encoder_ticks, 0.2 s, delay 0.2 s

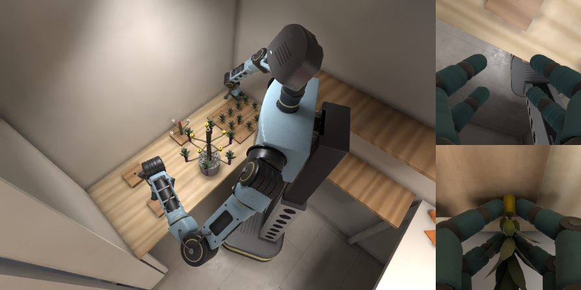R joints 46 59 -99 50 72 -51 37, 334 -613 40, -19 -38 -90, 89 -45 0, 6, tips 19 -10 131, 19 12 131, -19 5 128, -19 -8 128. L joints 31 49 -41 110 56 -99 132, 430 244 244, 0 0 -100, 0 -100 0, 39, tips 19 28 131, 19 -28 131, -19 -28 131, -19 28 131. Torso joints 821. Base. Camera 101 551 1201, 17 -53 -83, -95 -31 1
2568,2714,925,2620,2872,1471,2464,6,19,-10,131,19,12,131,-19,5,128,-19,-8,128,2398,2603,1582,3299,2690,921,3551,39,19,28,131,19,-28,131,-19,-28,131,-19,28,131,821,0,0,2048

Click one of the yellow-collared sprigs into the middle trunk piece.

2601,2778,927,2719,2842,1433,2492,0,19,-3,128,19,1,126,-19,1,127,-19,-5,127,2397,2603,1583,3299,2690,921,3552,39,19,28,131,19,-28,132,-19,-28,132,-19,28,131,821,0,0,2048
